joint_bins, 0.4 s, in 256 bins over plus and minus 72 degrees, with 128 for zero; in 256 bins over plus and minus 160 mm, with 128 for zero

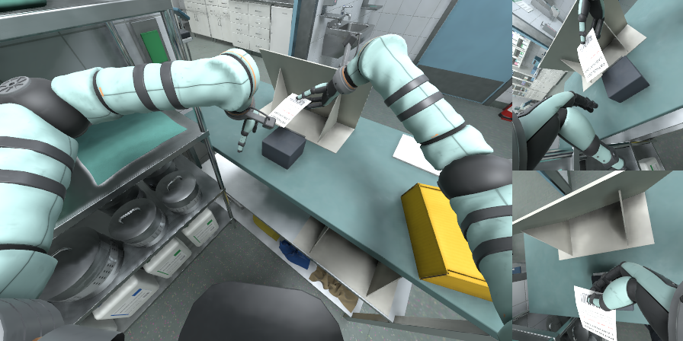R joints 77 40 -35 73 108 -91 155, 653 -66 1072, 17 94 -29, 31 -33 -89, 0, tips 13 35 104, 18 45 105, 4 43 104. L joints 97 50 -68 110 102 -107 99, 506 78 1033, -8 16 -98, -97 20 11, 81, tips 12 10 103, 18 -88 105, 4 -90 105. Torso joints 226. Base. Camera 151 9 1343, 62 8 -78, 11 -99 -2

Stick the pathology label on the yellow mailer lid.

128 128 128 129 128 128 130 1 127 126 129 128 129 128 128 128 127 128 128 128 128 128 128 128 255 128 128 128 128 128 128 128 128 128 128 128 128 128
